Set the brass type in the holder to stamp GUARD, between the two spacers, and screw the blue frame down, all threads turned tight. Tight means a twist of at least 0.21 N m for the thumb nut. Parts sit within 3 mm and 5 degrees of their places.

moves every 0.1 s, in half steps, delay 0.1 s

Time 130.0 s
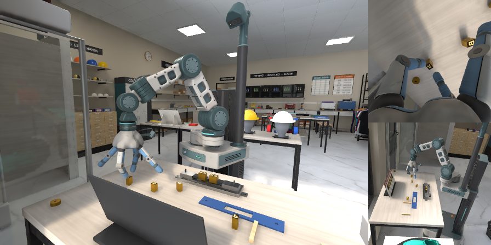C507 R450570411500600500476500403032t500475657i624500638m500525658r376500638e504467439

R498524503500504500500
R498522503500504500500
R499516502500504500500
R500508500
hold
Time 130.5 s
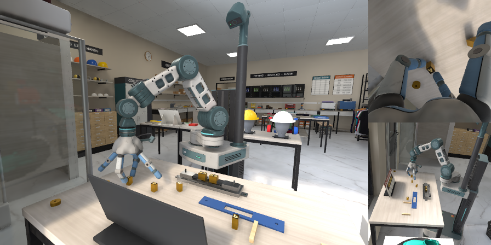C507 R449574411500600500474500404032t500475657i624500638m500525658r376500638e502468439

hold
Rt500505501m500494500
Rt500509501
Rt500505500m500494500
Rm500498499
Rt500504498i498500502m500493497r501500501
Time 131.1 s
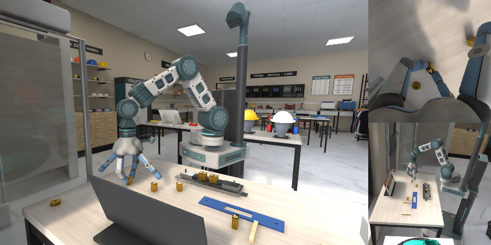C507 R450575411500600500473500404020t500481658i624500638m500520658r376500638e502468439

Rt500508497i494500505m500489495r504500504
Rt500509496i493500506m500487494r507500506
Ri493500506r507500506
Ri493500505r507500505
Ri493500505r507500505
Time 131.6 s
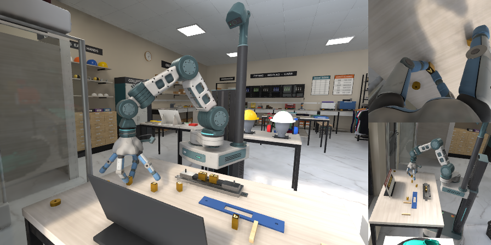C507 R450575411500600500473500404015t500483657i618500644m500518657r382500643e502468439

Ri493500505r507500505
Ri493500505r507500505
Rt500506497i503500498r497500498
Ri502500498r497500498
Ri502500499r498500498
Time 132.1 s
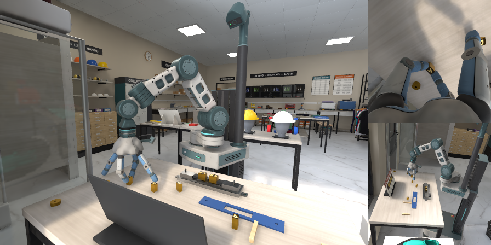C507 R450575411500600500473500404015t500483657i609500650m500518657r390500649e502468439

Ri502500498r498500498
Rt500507497i503500498
Rr495500496
Ri502500499r495500496
hold
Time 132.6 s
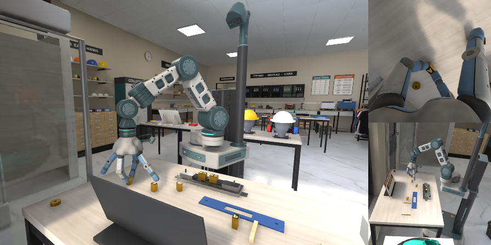C507 R450575411500600500473500404015t500483657i614500647m500517657r385500646e502468439

hold
hold
R500488500i502500499r495500496
R502472501
R509450501r495500496
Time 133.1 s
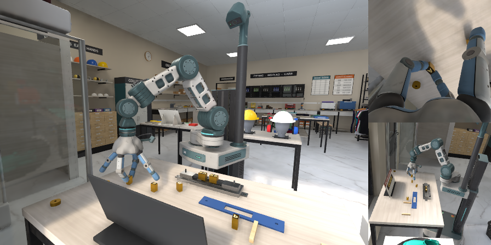C507 R450573411500600500473500404015t500483657i615500646m500517657r380500641e502468439

R523434499500502500500i502500498r497500497
R557440499500504500500
R592458498501508498500r498500498
R614478497501508498500
R620492496500508500500
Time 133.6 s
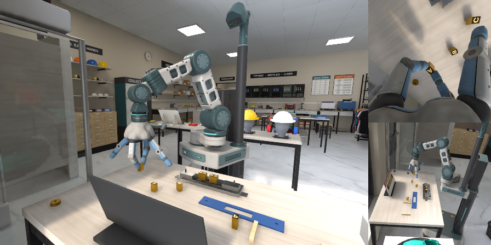C507 R464560411500600500469500405015t500483657i617500644m500517657r375500637e516461443

R620500499500508500500
R620500499501508498500
R619500498501508498500
R620500496501508498500
R620500496501508498500
